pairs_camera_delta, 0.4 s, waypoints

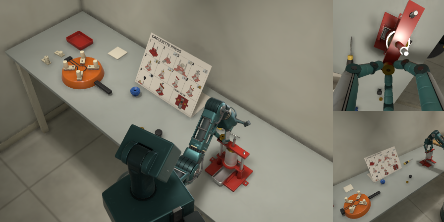R 245 110 1702, 2 68 73, -78 47 -42, 28, tips 0 -22 150, 19 11 151, -19 11 151. Base. Camera 1537, -1 -68 -73

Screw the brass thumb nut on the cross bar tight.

position x=+0 y=+0 z=+1 rotation rx=+0.7 ry=+17.2 rz=+18.6 grip=-21 thumb thumb_x=+0 thumb_y=+24 thumb_z=-12 index index_x=-31 index_y=-18 index_z=-21 middle middle_x=+31 middle_y=-18 middle_z=-21 | base forward=+0 left=+0 turn_left=+0.0
